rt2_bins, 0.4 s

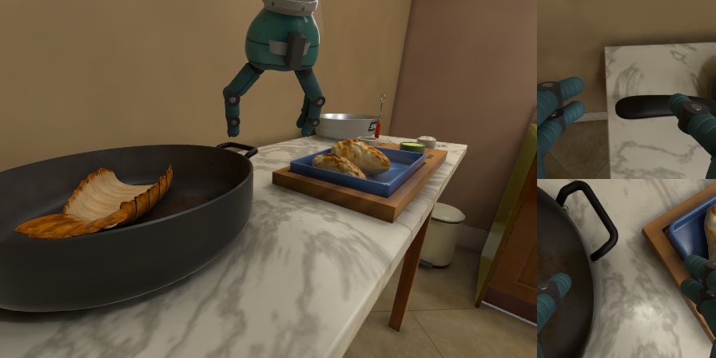R 424 -332 1028, 38 -22 -90, -48 -88 1, 97, tips 0 -58 146, 12 56 147, -12 56 147. L 476 218 1116, 76 -9 -64, -11 -99 1, 73, tips 0 46 145, 12 -44 147, -12 -44 147. Base. Head -46 20. Camera 173 -67 1074, 65 -67 -34, -72 -70 0

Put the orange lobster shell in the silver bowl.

0 146 199 135 116 107 119 59 128 128 128 128 128 128 128 128 128 128 128 128 128 128 128 108 128 128 128 128 128 128 128 128 128 128 128 128 128 128
